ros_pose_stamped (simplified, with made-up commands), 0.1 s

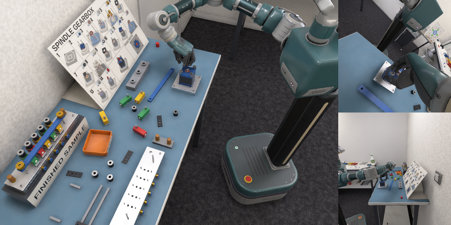R 496 -181 113, 0 1 -100, -91 41 1, 20, tips 15 30 124, 23 65 125, 6 65 125, -10 41 60, -22 40 54. Base. Camera 713 699 915, -11 -60 -79, -99 17 0
pose: {position: {x: 0.4961, y: -0.1810, z: 0.1133}, orientation: {x: -0.543, y: 0.840, z: 0.005, w: 0.002}}
gripper: {position: 0.0196}
thumb: {thumb_x: 0.0151, thumb_y: 0.0303, thumb_z: 0.1237}
index: {index_x: 0.0230, index_y: 0.0653, index_z: 0.1250}
middle: {middle_x: 0.0056, middle_y: 0.0645, middle_z: 0.1249}
ring: {ring_x: -0.0102, ring_y: 0.0414, ring_z: 0.0600}
little: {little_x: -0.0215, little_y: 0.0397, little_z: 0.0544}
base: {forward: 0.0000, left: 0.0000, turn_left: 0.000}

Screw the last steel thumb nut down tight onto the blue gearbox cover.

pose: {position: {x: 0.4957, y: -0.1797, z: 0.1137}, orientation: {x: -0.742, y: 0.670, z: 0.006, w: 0.000}}
gripper: {position: 0.0205}
thumb: {thumb_x: 0.0148, thumb_y: 0.0298, thumb_z: 0.1245}
index: {index_x: 0.0240, index_y: 0.0643, index_z: 0.1249}
middle: {middle_x: 0.0066, middle_y: 0.0651, middle_z: 0.1249}
ring: {ring_x: -0.0103, ring_y: 0.0406, ring_z: 0.0632}
little: {little_x: -0.0211, little_y: 0.0394, little_z: 0.0564}
base: {forward: -0.0001, left: 0.0000, turn_left: 0.000}
